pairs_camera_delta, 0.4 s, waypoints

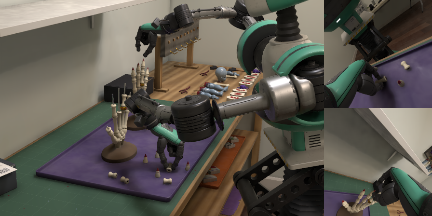R -70 -202 1719, -31 79 53, -67 -58 47, 11, tips 15 29 124, 15 65 125, 6 44 74, -10 40 66, -21 39 60. L 26 175 1483, -2 95 31, -100 -5 7, 0, tips 15 -35 124, 16 -55 126, 6 -44 68, -10 -40 60, -21 -40 55. Base. Camera 644, 3 -95 -31

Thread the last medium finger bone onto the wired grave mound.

R: position x=+0 y=-1 z=+0 rotation rx=+0.1 ry=-0.4 rz=-0.2 grip=-1 thumb thumb_x=+0 thumb_y=+0 thumb_z=+0 index index_x=+0 index_y=+0 index_z=+0 middle middle_x=+0 middle_y=+0 middle_z=+0 ring ring_x=+0 ring_y=+0 ring_z=+0 little little_x=+0 little_y=+0 little_z=+0 | L: position x=-2 y=-21 z=-5 rotation rx=-0.5 ry=-0.2 rz=+0.5 thumb thumb_x=+1 thumb_y=-10 thumb_z=-3 index index_x=+1 index_y=+8 index_z=-3 middle middle_x=+0 middle_y=+0 middle_z=-5 ring ring_x=+0 ring_y=-2 ring_z=-4 little little_x=+0 little_y=+0 little_z=-2 | base forward=+0 left=+0 turn_left=+0.0
